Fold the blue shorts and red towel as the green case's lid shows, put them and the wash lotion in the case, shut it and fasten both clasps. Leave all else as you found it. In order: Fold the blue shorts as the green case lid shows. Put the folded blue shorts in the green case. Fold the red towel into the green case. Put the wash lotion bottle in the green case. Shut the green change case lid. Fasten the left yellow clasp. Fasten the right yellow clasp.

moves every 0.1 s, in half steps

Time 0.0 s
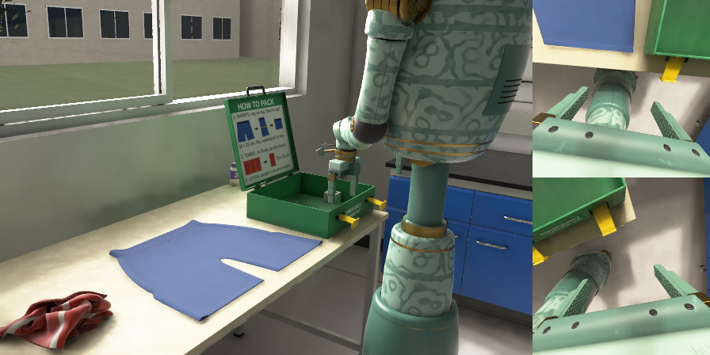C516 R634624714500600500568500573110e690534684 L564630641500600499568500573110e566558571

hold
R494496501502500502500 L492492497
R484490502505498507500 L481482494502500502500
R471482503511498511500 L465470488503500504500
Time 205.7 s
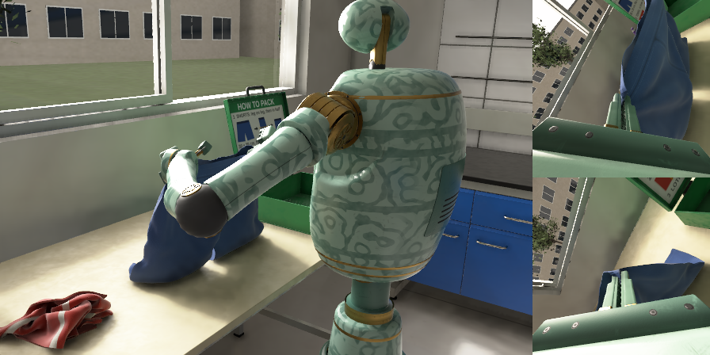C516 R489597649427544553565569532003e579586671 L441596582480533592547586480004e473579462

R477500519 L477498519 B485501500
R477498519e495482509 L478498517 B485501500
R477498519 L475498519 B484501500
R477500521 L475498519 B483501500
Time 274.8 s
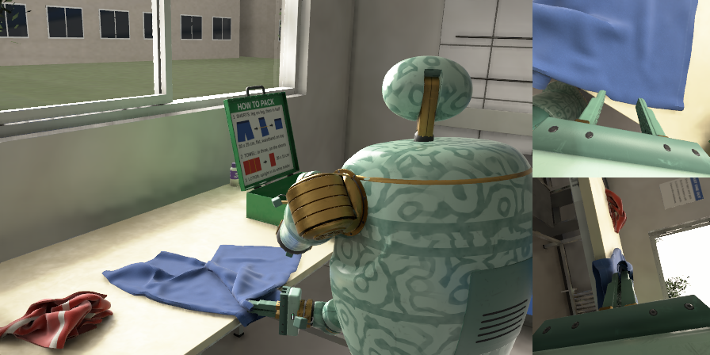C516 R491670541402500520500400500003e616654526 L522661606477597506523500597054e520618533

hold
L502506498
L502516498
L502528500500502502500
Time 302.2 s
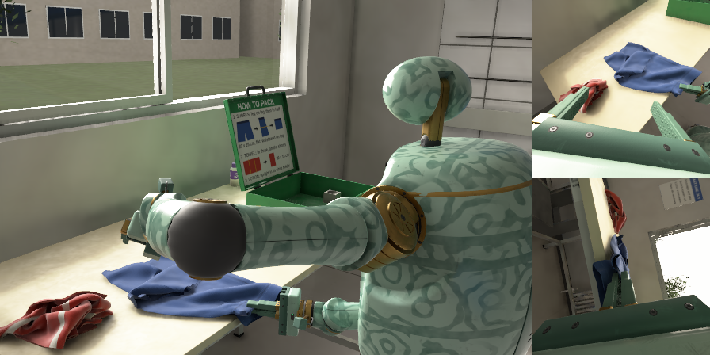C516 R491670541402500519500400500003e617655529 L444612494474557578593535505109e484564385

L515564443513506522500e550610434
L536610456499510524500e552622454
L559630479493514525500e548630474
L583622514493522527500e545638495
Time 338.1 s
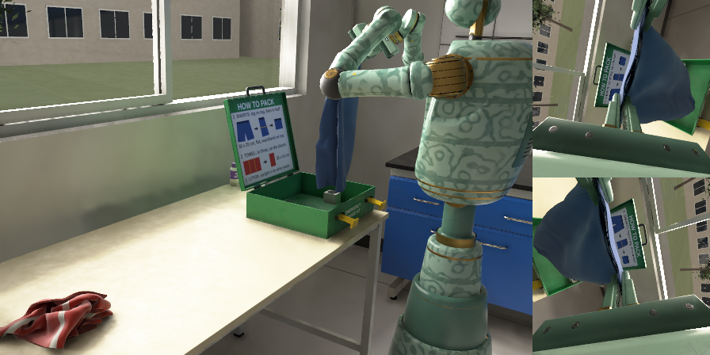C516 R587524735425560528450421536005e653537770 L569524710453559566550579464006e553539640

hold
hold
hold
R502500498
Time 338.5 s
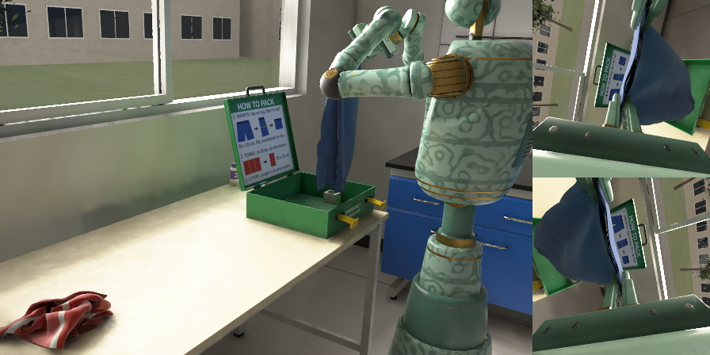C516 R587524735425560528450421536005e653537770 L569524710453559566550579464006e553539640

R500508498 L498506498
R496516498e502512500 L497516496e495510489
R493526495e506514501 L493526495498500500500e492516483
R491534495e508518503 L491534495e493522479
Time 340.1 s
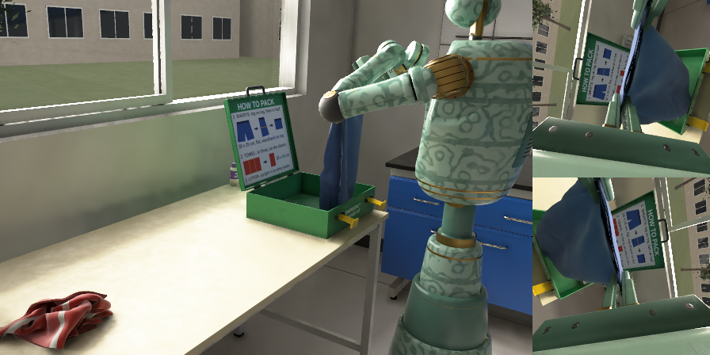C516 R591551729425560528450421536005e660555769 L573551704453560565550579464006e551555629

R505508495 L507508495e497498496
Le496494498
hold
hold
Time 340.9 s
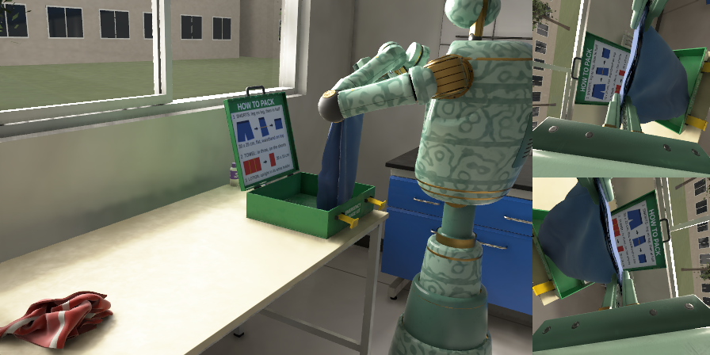C516 R591551728425560528450421536005e660556768 L574551703453560565550579464006e551554628

hold
hold
hold
hold
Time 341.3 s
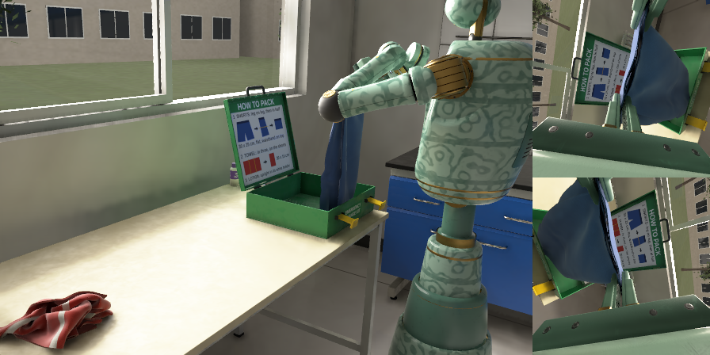C516 R591551728425560528450421536005e660556768 L574551703453560565550579464006e551554628

hold
hold
hold
hold
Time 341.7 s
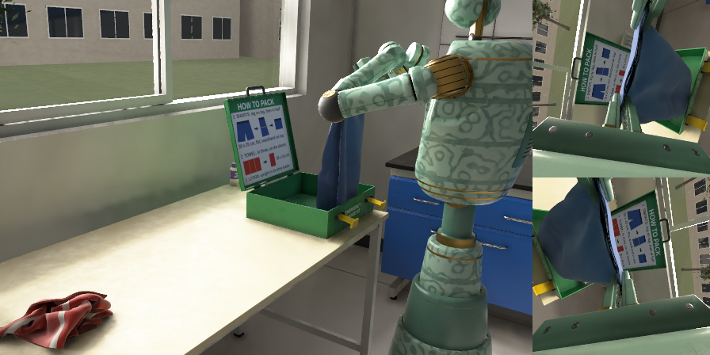C516 R591551728425560528450421536005e660556768 L574551703453560565550579464006e551554628

hold
hold
hold
hold
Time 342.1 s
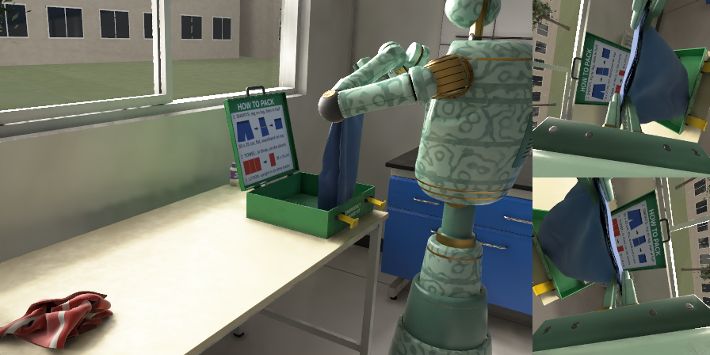C516 R591551728425560528450421536005e660556768 L574551703453560565550579464006e551554628

hold
hold
hold
hold
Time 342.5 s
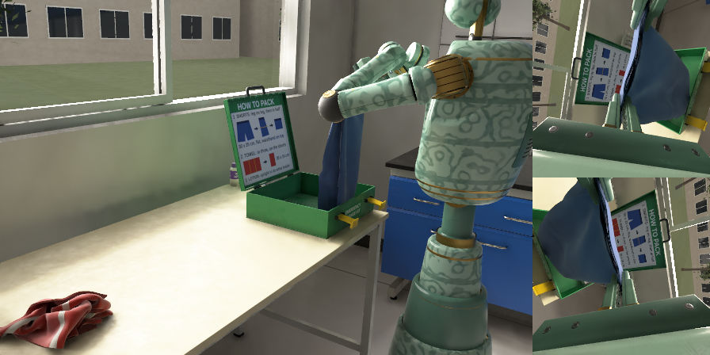C516 R591551728425560528450421536005e660556768 L574551703453560565550579464006e551554628

hold
hold
hold
R498504498 L496504498
R495510495 L492510497
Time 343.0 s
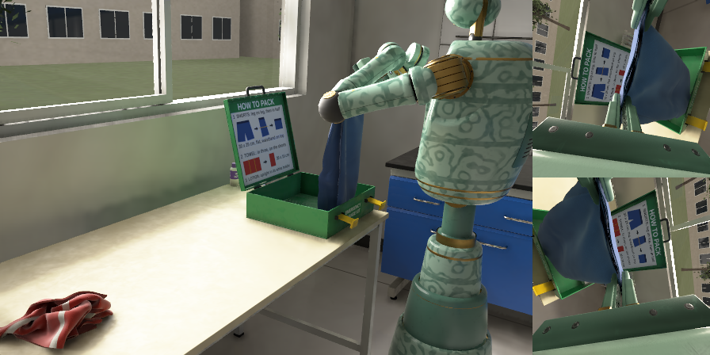C516 R591552728425560528450421536005e660556768 L573552703453560565550579464006e551555628

R489518495 L489516495
R485522494500498500500 L485520494502502500500
R482520502 L482520502
R480516512 L480516512
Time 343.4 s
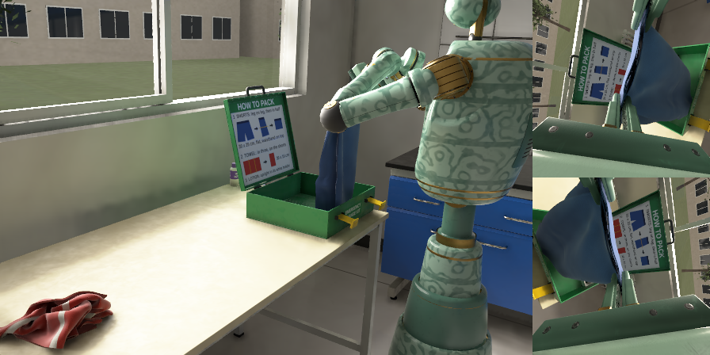C516 R587557728425560528450421536005e660562766 L569556703454560566550579464006e552561623

R481514520 L481514520
R483514522 L481514522
R481514520 L481514520
R482514518 L482514518
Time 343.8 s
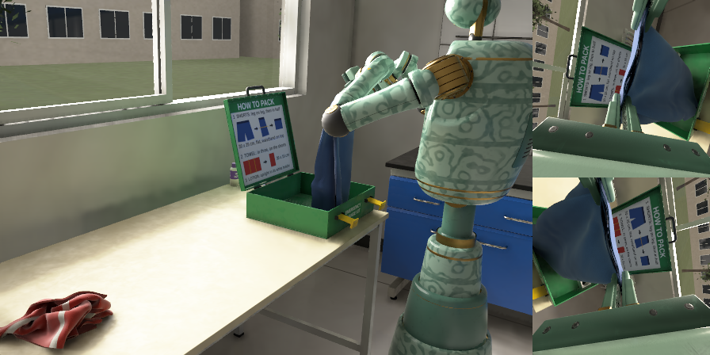C516 R583560733425560528450421536005e663566765 L565560708454560566550579464006e553564623

R482514518 L482512518
R482514518 L482512518
R481512520 L481512520
R481512520 L479514520
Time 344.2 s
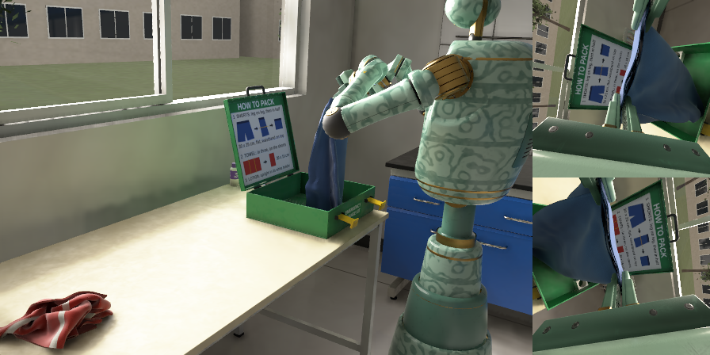C516 R579563736425560528450421535005e664568764 L561563711454560566550579464006e554565622

R480512518 L480512518
R480512518 L482512518
R482512518 L482512518
R481514520 L480512518
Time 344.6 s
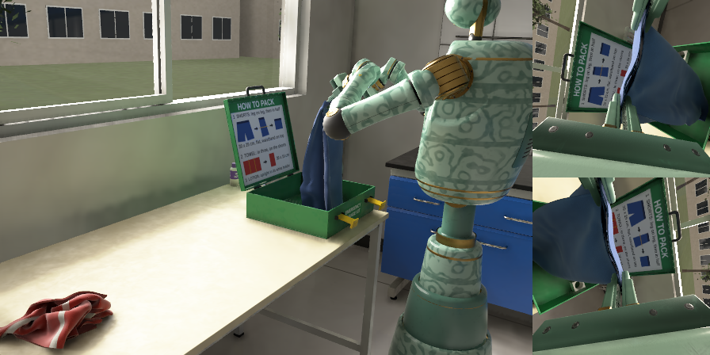C516 R574566741425560528450421535005e665569764 L556566716454560566550579464006e554566622

R481514520 L480512518
R482512518 L482512518
R484510514 L486508514
R489506511 L489504511
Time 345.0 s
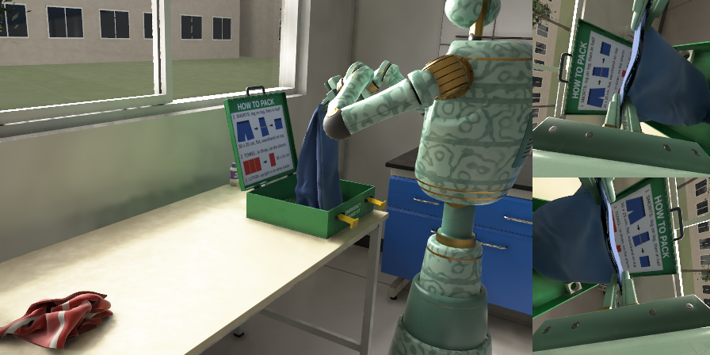C516 R570569745425560528450421535005e666569764 L552569720454560566550579464006e555566623

L495502505
R500500500
hold
hold
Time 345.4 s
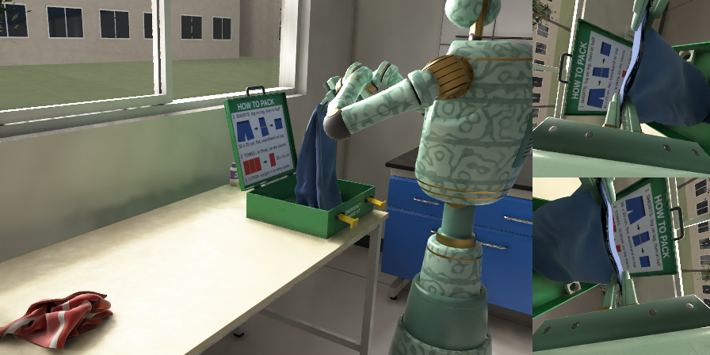C516 R570569745425560528450421535005e666569764 L552569720454559566550579464006e555566623

hold
hold
hold
R505492495 L505494495
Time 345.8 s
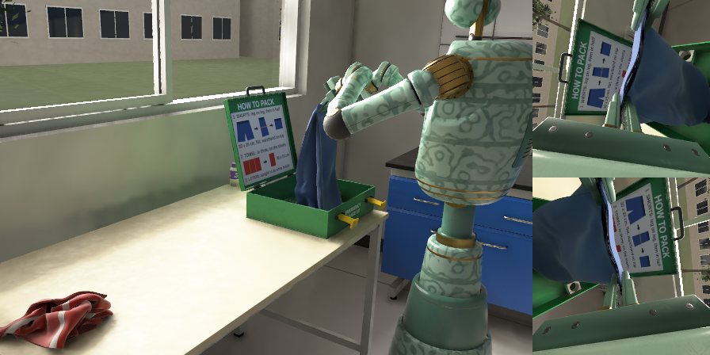C516 R570569745425560528450421535005e666569764 L552569720454559566550579464006e555566623

R509486491 L507488491
R514480486 L512480485
R516478484 L516476484
R516474482 L518474482
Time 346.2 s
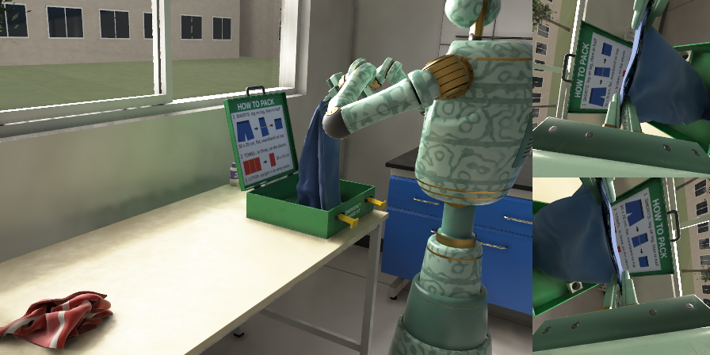C516 R573565742425560528450421535005e665568764 L555565717454559566550579464006e554566623

R516474482498502498500 L518474482
R516474482e486496498 L516474482500498500500
R516474482 L516474482
R516476482 L518474482
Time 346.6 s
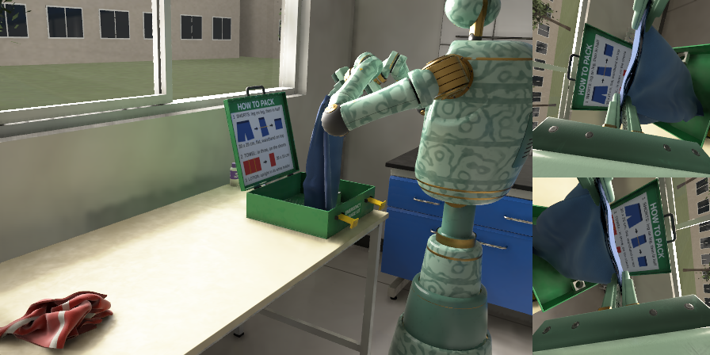C516 R576560739426561528450422536005e662567764 L558560714453559566550579464006e553564623

R518476482 L519476480
R516476482500500500500 L519476480
R515476480 L515476480
R513480475 L511480475
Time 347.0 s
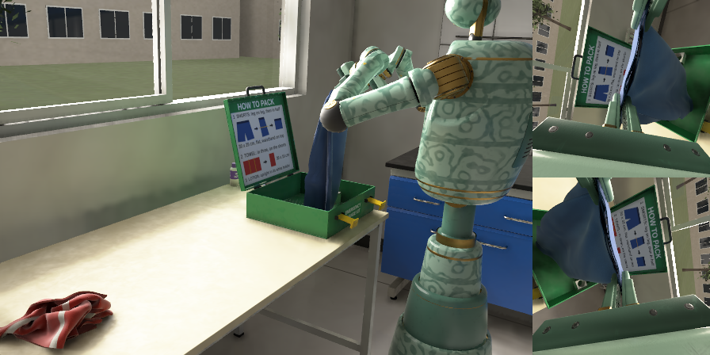C516 R579555734425561528450421536005e660563765 L561555709453559566550579464006e552561624

R510484471 L510484471e495494491
R508484469 L508486469
R508484469 L508486469
R508486469 L508484469
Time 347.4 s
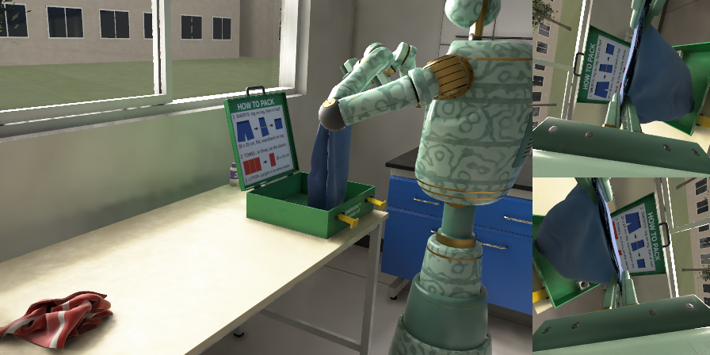C516 R581552729426561528450422536005e655559764 L563552704453559566550579464006e551559621

R508488469 L508486469
R504492468 L502492468
R498498468 L498498468
R494504467 L496504467
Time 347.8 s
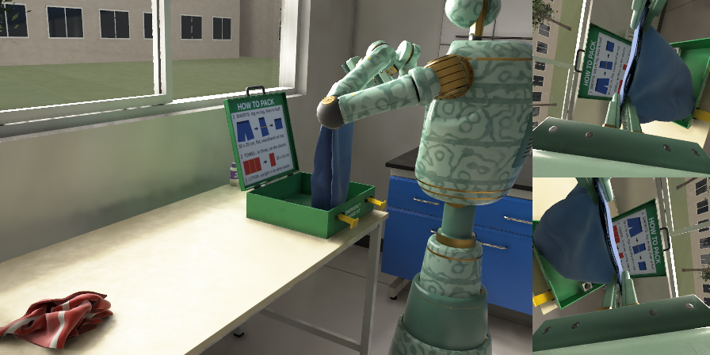C516 R581551721426561528450422536005e650554763 L563551696453559566550579464006e549557616

R494508469 L494508467
R493510471e481482494 L493512471
R495514475e486484496 L495514475
R498522484e497506496 L496520485
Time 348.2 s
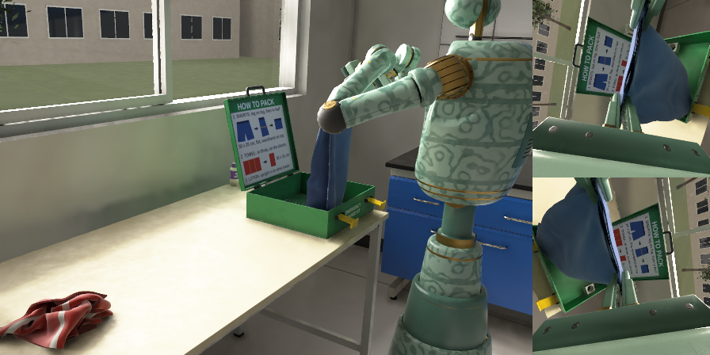C516 R580554716426561528450421536005e645551761 L562554690453559566550579464006e548559608

R503528494e507526495 L500526496
R505528507 L503528506
R506522515 L506524515e515528510
R507516523 L507516523
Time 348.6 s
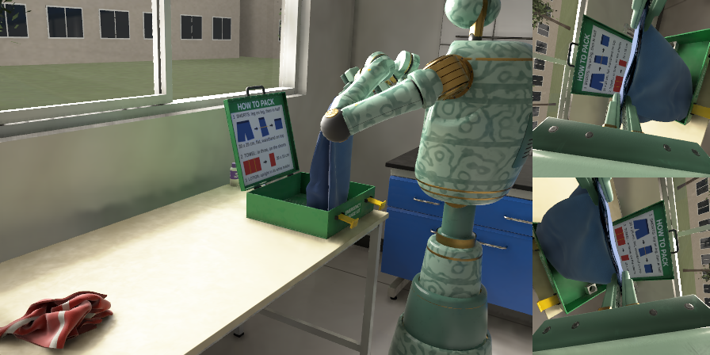C516 R580559717426561528450422536005e648557761 L562560692453559565550579464006e551565607

R510512529 L511510528
R512510532 L512508530
R510508531 L510508531
R508508531 L508508531
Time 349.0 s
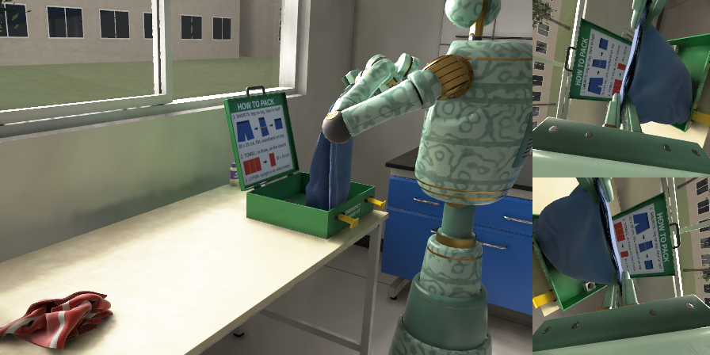C516 R582562724426561528450422536005e656560764 L564562699453559565550579464006e553567614

R506508531 L506508531
R504508531 L504506531
R504506533 L504504533
R504506533 L504504533
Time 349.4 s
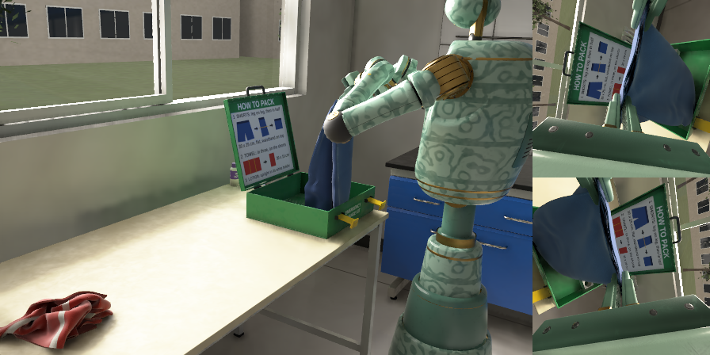C516 R583563731426561528450422536005e663561767 L565563706453559565550579464006e555568619

R502506531 L502506532
R501504526 L501504524
R502502518 L502502516
R503500508 L501500508
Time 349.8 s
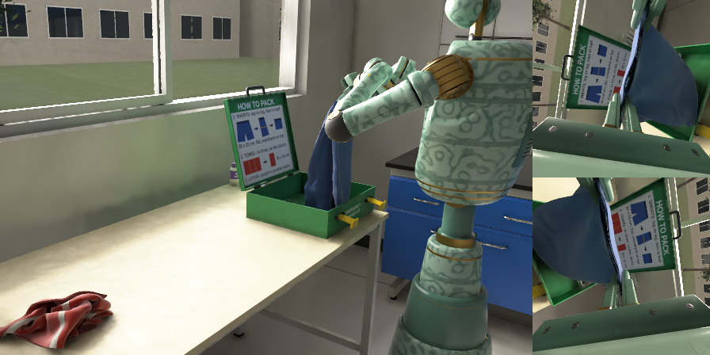C516 R583564736426561528450422536005e669561769 L565565711453559565550579464006e556568624

R502500502
hold
hold
hold
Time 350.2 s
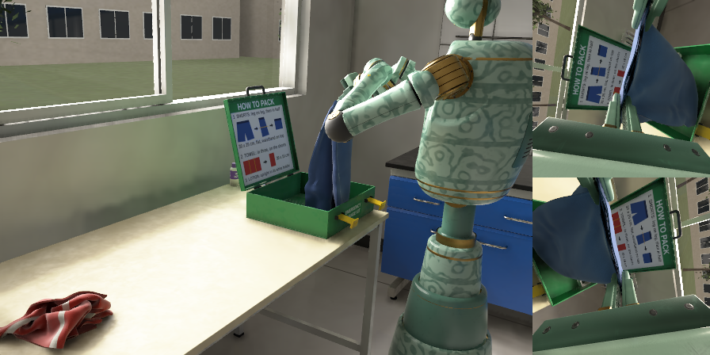C516 R583565736426561528450422536005e669561770 L565565711453559565550579464006e556568624

hold
hold
hold
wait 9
R500494496 L500494496500500498500
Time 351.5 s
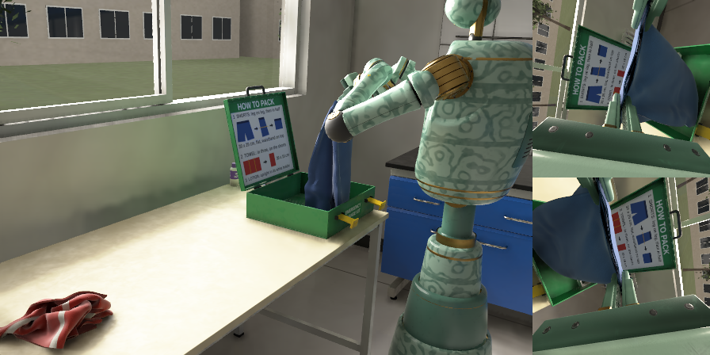C516 R583565736426561528450422536005e669561770 L565565711453559565550579464006e556568624

R499486492502500498500 L499490492502500498500
R498480486504500499500 L497484488504500499500
R496476481504500499500 L496482483504500499500
R494474479504500499500 L496480481504500497500
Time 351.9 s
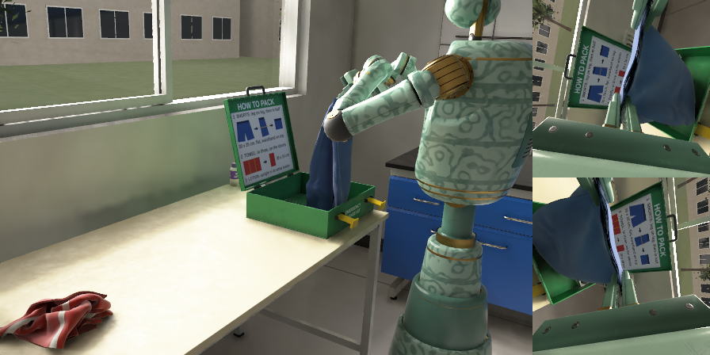C516 R583561734426561529449421535005e664559769 L565562709454559567551579466006e555568622

R494474481504500497500 L496478481
R496472481504500497500 L496478483502500496500
R496472483504500497500 L496480483504500497500
R496474483504502497500 L496480485504500497500
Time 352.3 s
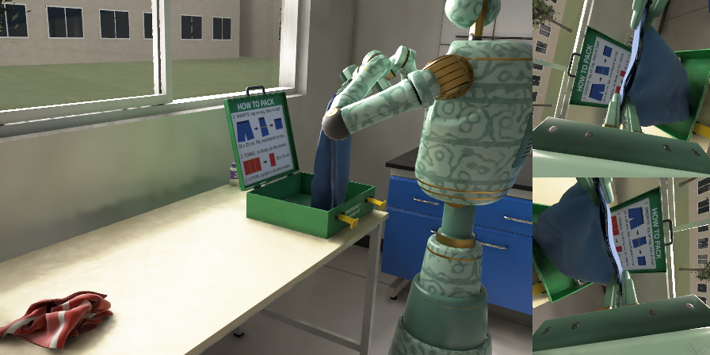C516 R581555730428561532447421532005e657553768 L564557705456558569553578468006e553566619

R496472483505502495500 L496480485504502497500
R496472483505504493500 L494478487507504495500
R496472485505504493500 L496480487507504493500
R496472485507504493500 L494480487507504493500
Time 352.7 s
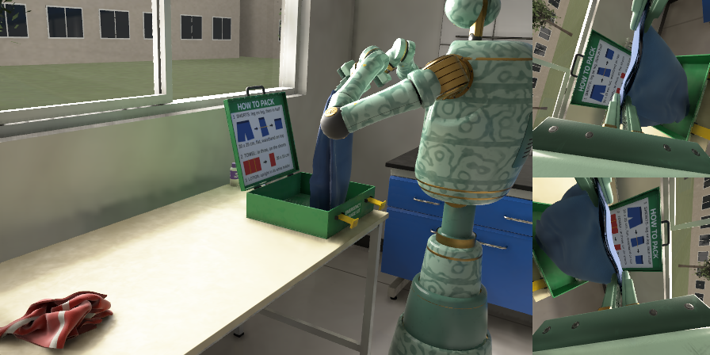C516 R580549726432563536444423530005e650543767 L562553702460557572556577470006e552564615

R496470485507504493500 L493480489507504493500
R496470485505502493500e481428494 L493480489507504493500
R496472485505502493500 L494480487507504493500
R498472486505504493500 L494480487507504493500e500502484
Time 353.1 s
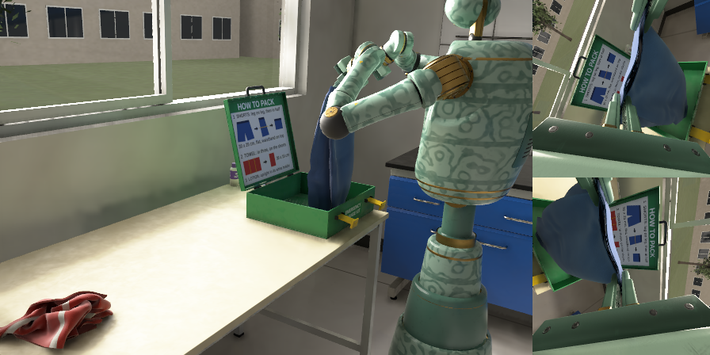C516 R579544724435565540441424528005e645529765 L561550700465555575559576472006e551564610

R498472486505504495500e486438484 L493482489507504493500
R497476488505504495500e492440487 L495484491505504495500
R499482490504502497500e495454489 L497488494502502496500
Re499476494 L499494496502500498500
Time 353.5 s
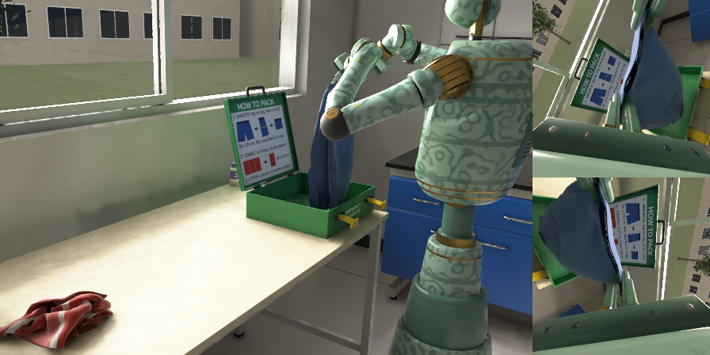C516 R578539721439566544439425527005e642517762 L559547698469554578562574473006e551564607

R500496500
L502498500
hold
hold
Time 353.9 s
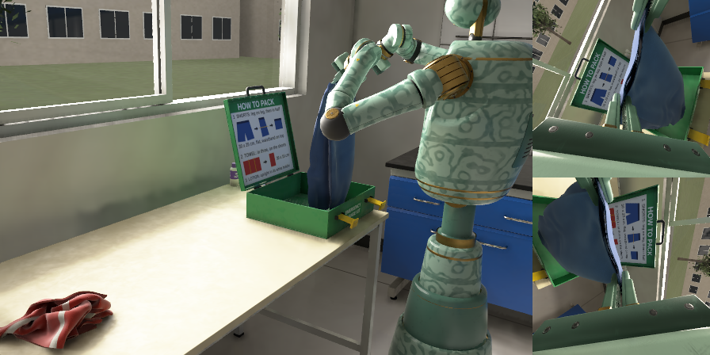C516 R578539721439566544439425527005e643516762 L559546698469554578562574473006e551564607

hold
hold
R503498494500500498500 L501500494498502498500
R502500486499502496500 L499500488498504498500
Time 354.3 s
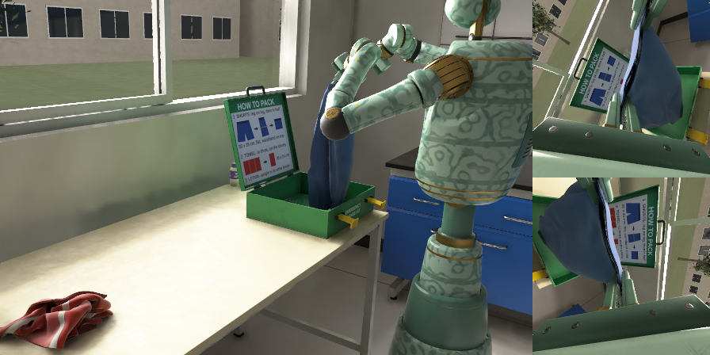C516 R579539721440566544439426527005e642516761 L559547698470555578562573472006e550564607

R503500478497504496500 L498498480497506496500
R503500472495506493500 L499500476495508495500
R503498472495508493500 L499500474495508495500
R503498474497508494500 L499500474495508493500
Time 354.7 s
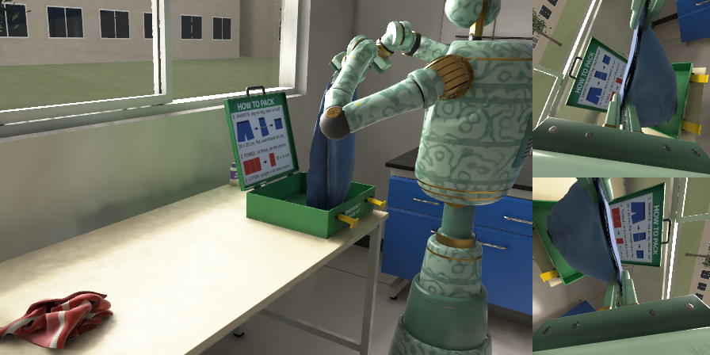C516 R579539715445570545437430533005e640510757 L559547693476558578563570466006e550562601

R505500474497506494500 L501502476495506493500
R505502472495506495500 L499506478495506495500
R505508476495506495500 L500512482495506495500
R504514482497506496500 L502518486497506496500
